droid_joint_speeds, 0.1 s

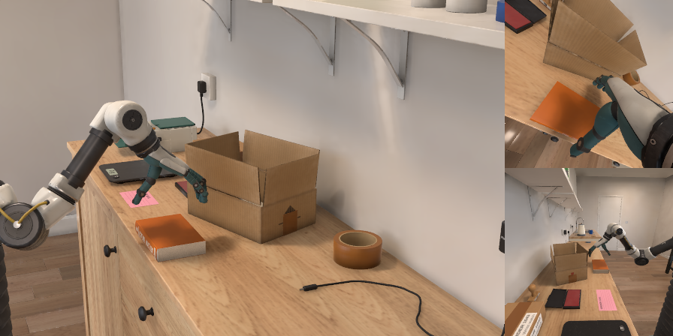R joints 35 32 112 32 -106 12, 518 -367 951, -8 -1 -100, 100 -2 -8, 96, tips 15 -27 115, 21 121 115, 4 121 116, -13 121 113, -28 117 92. Torso joints 280. Camera 85 -1834 1517, 38 87 -31, 92 -40 0

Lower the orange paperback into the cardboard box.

[-0.01, -0.04, -0.03, 0.00, -0.04, -0.07, 0.00, 0.000, 0.000, 0.000, 0.000, 0.000, 0.000, 0.000, 0.000, 0.000, 0.000, 0.000, 0.000, 0.000, 0.000, 0.000, 0.000]
